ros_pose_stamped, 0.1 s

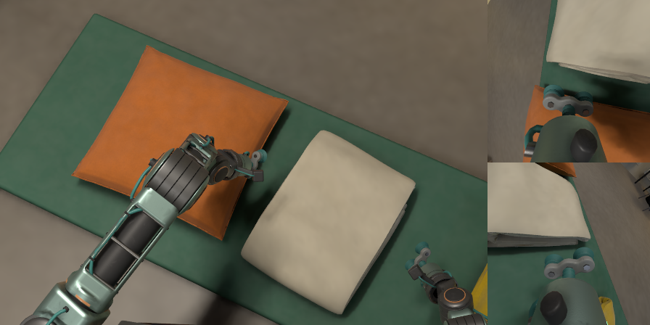R 670 -244 208, 51 61 -60, 76 0 65, 40. L 669 184 206, 57 -29 -77, -80 0 -60, 40. Camera 35 -182 1930, 33 21 -92, 53 -85 0
right_pose: {position: {x: 0.6701, y: -0.2440, z: 0.2083}, orientation: {x: 0.550, y: 0.706, z: 0.446, w: 0.016}}
right_gripper: {position: 0.0400}
left_pose: {position: {x: 0.6695, y: 0.1839, z: 0.2064}, orientation: {x: -0.630, y: 0.697, z: -0.320, w: 0.122}}
left_gripper: {position: 0.0400}

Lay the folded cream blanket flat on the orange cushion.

right_pose: {position: {x: 0.6762, y: -0.2291, z: 0.1790}, orientation: {x: 0.551, y: 0.706, z: 0.445, w: 0.017}}
left_pose: {position: {x: 0.6771, y: 0.1759, z: 0.1732}, orientation: {x: -0.636, y: 0.699, z: -0.299, w: 0.130}}
